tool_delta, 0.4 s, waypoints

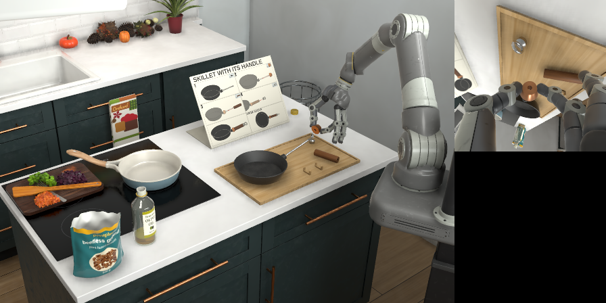R 363 1073 2094, -45 88 -16, 72 25 -65, 24, tips 0 -26 175, 30 94 176, 0 21 178, -30 95 176. Base. Camera 2099, 0 49 87, 100 0 0

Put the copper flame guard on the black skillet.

R502508510488507523485t500512496i500500500m500480492r500500500 B500500500
